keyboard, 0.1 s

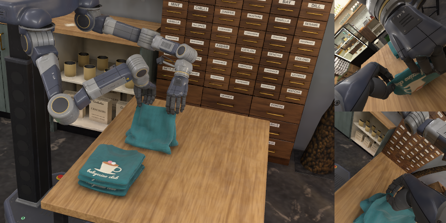R -48 691 1448, 0 100 1, 26 -1 97, 0, tips 15 44 121, 22 59 125, 4 60 123, -13 56 122, -27 58 109. L 80 690 1414, 0 100 -1, 25 1 97, 2, tips 16 -42 123, 22 -59 125, 4 -58 125, -12 -53 121, -28 -55 109. Base. Camera 1642, 4 44 90, 100 -9 0

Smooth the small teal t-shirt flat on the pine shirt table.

R> d1 f7 w5 L> d1 f7 w6 x2
